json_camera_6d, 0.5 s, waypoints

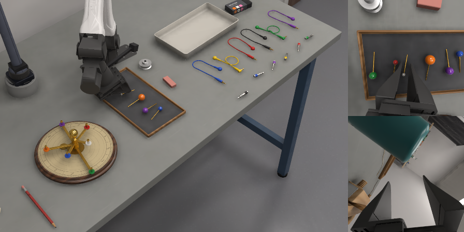R -546 109 1517, 71 62 -33, 60 -78 -17, 75. L -150 -90 1860, 29 54 79, 52 60 -61, 18. Camera 2099, 2 -71 -71
{"right": {"position": [-0.546, 0.109, 1.517], "rotation": [0.366, 0.077, 0.927, 0.601, -0.780, -0.173], "gripper": 0.075}, "left": {"position": [-0.150, -0.090, 1.860], "rotation": [0.802, -0.588, 0.103, 0.519, 0.602, -0.606], "gripper": 0.018}}

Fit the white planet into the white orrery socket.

{"right": {"position": [-0.546, 0.109, 1.517], "rotation": [0.366, 0.077, 0.927, 0.601, -0.780, -0.173], "gripper": 0.075}, "left": {"position": [-0.150, -0.085, 1.865], "rotation": [0.802, -0.589, 0.104, 0.520, 0.602, -0.606], "gripper": 0.018}}
